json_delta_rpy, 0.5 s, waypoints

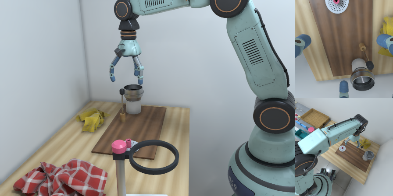R 381 -312 272, 0 1 -100, 44 -90 -1, 115, tips 0 -65 146, 57 32 147, -57 33 147. Base. Camera 519 531 535, -22 -90 -38, -97 24 0

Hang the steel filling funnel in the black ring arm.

{"arm": {"position": {"x": -35.7, "y": -149.9, "z": -23.0}, "rotation": {"roll": -0.3, "pitch": -0.2, "yaw": 8.3}, "thumb": {"thumb_x": 0.0, "thumb_y": -0.2, "thumb_z": 0.0}, "index": {"index_x": 0.0, "index_y": 0.0, "index_z": -0.2}, "middle": {"middle_x": -0.6, "middle_y": -0.1, "middle_z": -0.2}}, "base": {"forward": -0.1, "left": 0.1, "turn_left": 0.0}}
